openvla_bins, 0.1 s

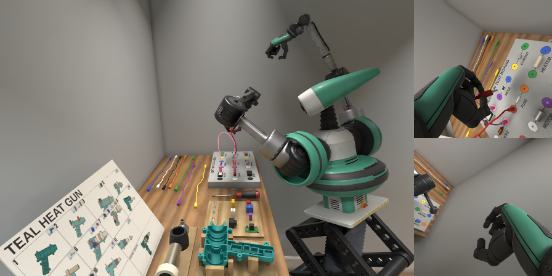R 361 -411 1294, 2 79 61, -97 -14 22, 12, tips 17 27 106, 17 66 108, 6 43 75, -10 40 66, -21 39 59. L 135 -24 1284, -4 100 -1, 87 3 -50, 1, tips 17 -35 106, 19 -57 108, 6 -45 63, -10 -43 56, -22 -42 51. Base. Camera 536, -5 -96 -27

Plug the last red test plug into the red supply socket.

128 128 128 128 128 128 34 128 128 128 128 128 128 128 128 128 128 128 128 128 128 128 133 135 118 119 136 135 0 128 128 128 128 128 128 128 128 128 128 128 128 128 128 128 128 128 128
